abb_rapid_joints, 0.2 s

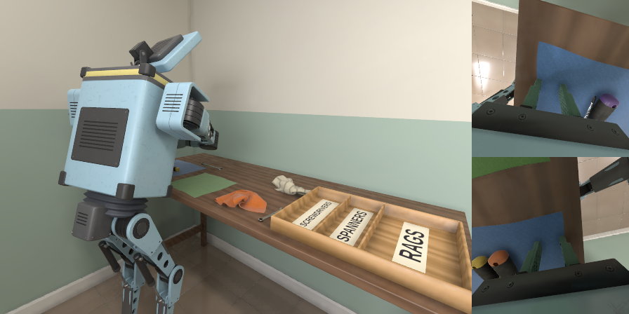R joints 83 -9 -96 99 65 -92 37, 256 130 859, -1 0 -100, -95 30 1, 36. L joints 107 71 -118 131 69 -69 -44, 322 318 858, 0 0 -100, 95 -31 -1, 35. Torso joints 468. Base. Camera -687 -756 1246, 90 38 -22, 40 -92 2
T_ROB_R: MoveAbsJ [83.3,-9.1,-95.8,99.4,65.5,-92.3,36.8], vmax, fine, tool0;
T_ROB_R: g_MoveTo 35.8;
T_ROB_L: MoveAbsJ [107.1,71.1,-118.3,130.8,69.4,-68.6,-44.2], vmax, fine, tool0;
T_ROB_L: g_MoveTo 34.9;
Set_torso [467.6];
Set_base [0.0,0.0,0.0];

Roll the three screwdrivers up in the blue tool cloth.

T_ROB_R: MoveAbsJ [83.0,-9.0,-96.1,99.2,65.1,-91.9,36.6], vmax, fine, tool0;
T_ROB_L: MoveAbsJ [106.6,70.9,-118.4,130.5,68.9,-68.2,-44.0], vmax, fine, tool0;
Set_base [0.1,-0.1,0.0];
